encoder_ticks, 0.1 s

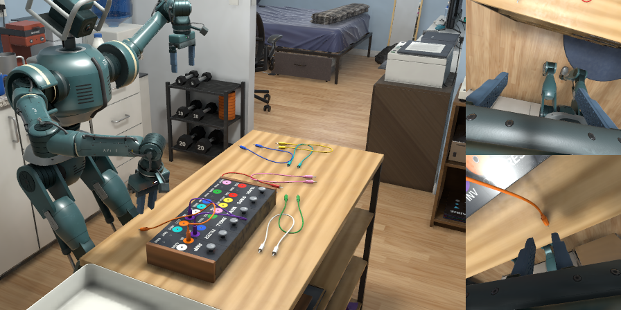R joints 79 39 -78 61 89 -102 39, 537 -303 887, -24 7 -97, -28 -96 0, 27. L joints -20 126 52 115 -48 96 -130, 331 251 1152, 0 0 -100, 0 -100 0, 110. Torso joints 358. Base. Camera 1331 -1335 1621, -41 82 -41, 89 45 1
2948,2489,1162,2742,3060,890,2487,27,1819,3485,2638,3356,1502,3145,571,110,358,0,0,2048

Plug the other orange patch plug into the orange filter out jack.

2921,2454,1153,2662,3034,924,2403,27,1819,3485,2638,3356,1502,3145,571,110,358,0,0,2048
